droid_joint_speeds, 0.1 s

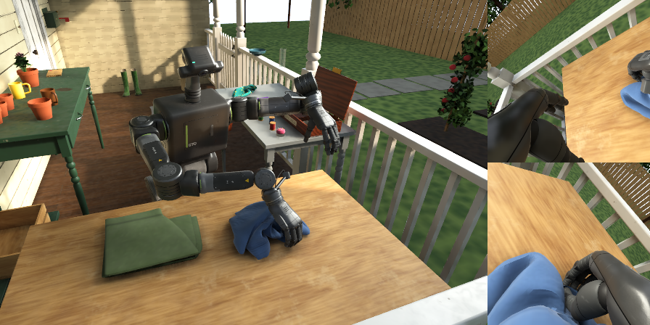R joints 91 9 -83 70 52 -68 52, 646 39 15, 0 0 -100, 97 23 0, 1, tips 17 46 118, 21 60 123, 4 63 123, -12 65 122, -27 67 110. L joints 107 54 -62 105 74 -97 47, 527 258 248, 0 0 -100, -100 0 0, 96, tips 15 12 123, 21 -106 124, 4 -106 125, -13 -107 122, -28 -104 102. Torso joints 180. Base. Camera 1219 -529 756, -72 49 -50, 56 83 0

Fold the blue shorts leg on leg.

[0.00, 0.00, 0.00, 0.00, 0.00, 0.00, 0.00, 1.00, -0.007, -0.046, 0.012, 0.000, 0.000, 0.000, 0.000, 0.000, 0.000, 0.000, -0.021, 0.000, 0.000, 0.000, 0.000, 0.00, 0.00, 0.00, 0.00, 0.00, 0.00, 0.00, 0.00, 0.000, 0.000, 0.000, 0.000, 0.000, 0.000, 0.000, 0.000, 0.000, 0.000, 0.000, 0.000, 0.000, 0.000, 0.000, 0.000, 0.000, 0.000, 0.00]
